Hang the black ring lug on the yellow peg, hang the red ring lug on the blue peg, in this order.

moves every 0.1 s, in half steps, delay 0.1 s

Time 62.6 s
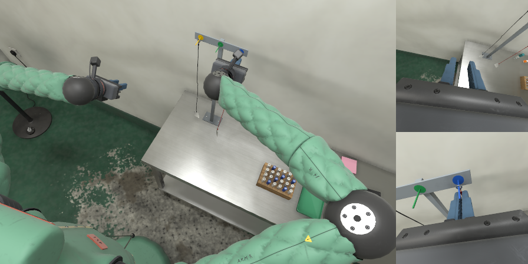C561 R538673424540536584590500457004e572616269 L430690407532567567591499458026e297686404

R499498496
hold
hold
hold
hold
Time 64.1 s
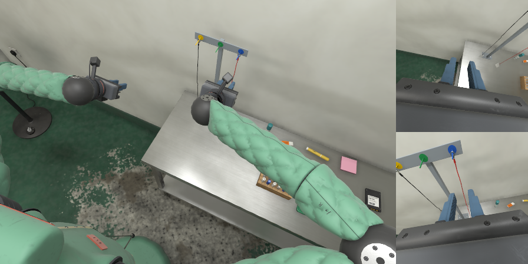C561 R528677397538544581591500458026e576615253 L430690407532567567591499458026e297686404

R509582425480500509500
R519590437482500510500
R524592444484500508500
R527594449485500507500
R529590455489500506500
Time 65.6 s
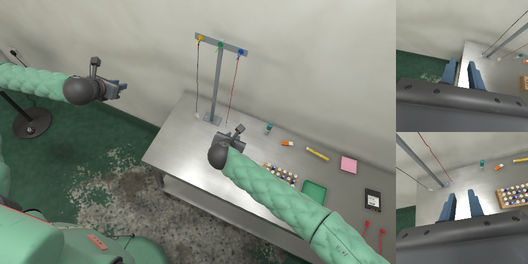C561 R538720370531567567590500457026e589635238 L430690407532567567591500458026e297687404

R497498499
hold
R497496499
R497496499
hold
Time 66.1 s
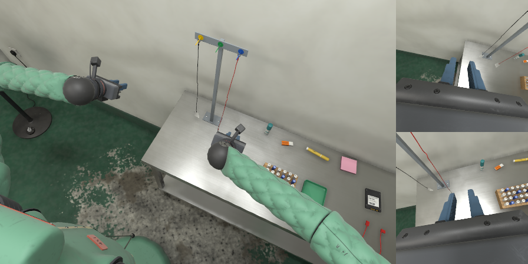C561 R538720370532567567590500457026e589635238 L430690407532567567591500458026e297687404

hold
hold
hold
hold
hold
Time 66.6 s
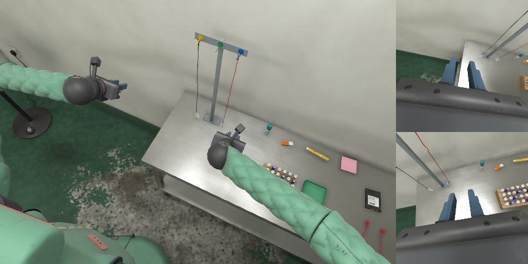C561 R538720370532567567590500457026e589635238 L430690407532567567591500458026e297687404

hold
hold
hold
hold
hold
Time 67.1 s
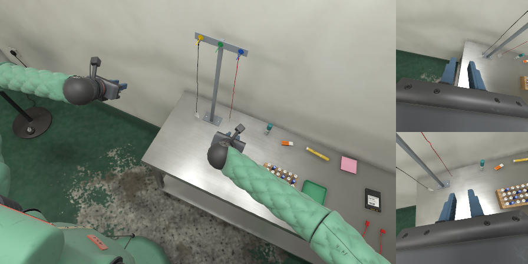C561 R538720370531567567590500457026e589635238 L430690407532567567591500458026e297687404

hold
hold
hold
hold
hold
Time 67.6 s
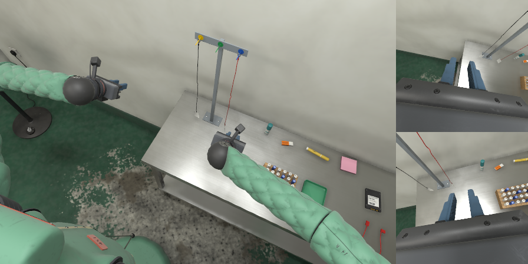C561 R538720370531567567590500457026e589635238 L430690407532567567591500458026e297687404

hold
hold
hold
hold
hold
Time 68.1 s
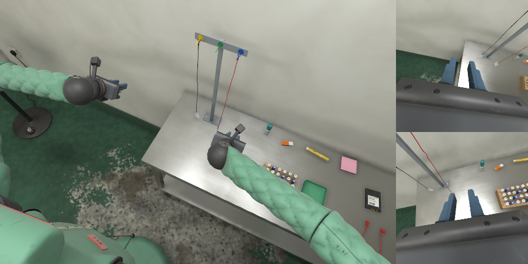C561 R538720370531567567590500457026e589635238 L430690407532567567591500458026e297687404

hold
hold
hold
hold
hold
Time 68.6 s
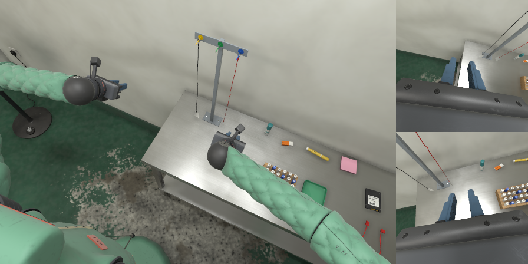C561 R538720370531567567590500457026e589635238 L430690407532567567591500458026e297687404

hold
hold
hold
hold
hold
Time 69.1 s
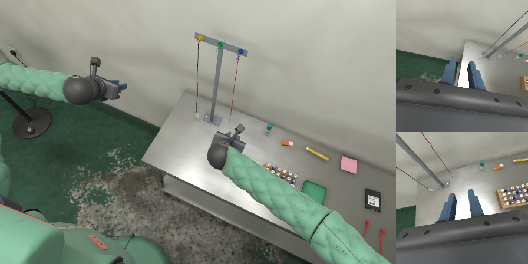C561 R538720370532567567590500457026e589635238 L430690407532567567591500458026e297687404

hold
hold
hold
hold
hold
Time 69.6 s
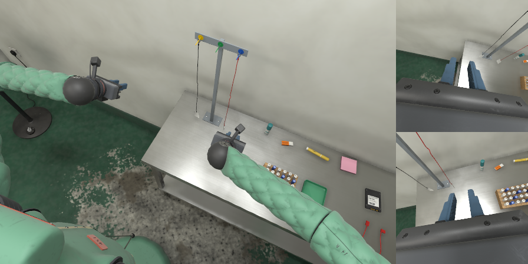C561 R538720370531567567590500457026e589635238 L430690407532567567591500458026e297687404

hold
hold
hold
hold
hold
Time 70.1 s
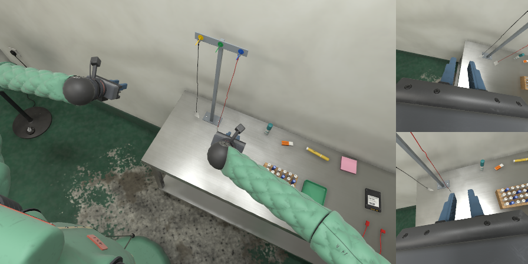C561 R538720370531567567590500457026e589635238 L430690407532567567591500458026e297687404

hold
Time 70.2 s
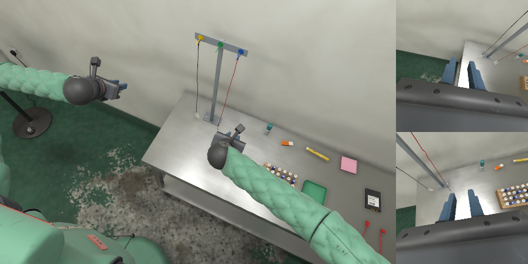C561 R538720370531567567590500457026e589635238 L430690407532567567591500458026e297687404

hold
hold
hold
hold
hold
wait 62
done
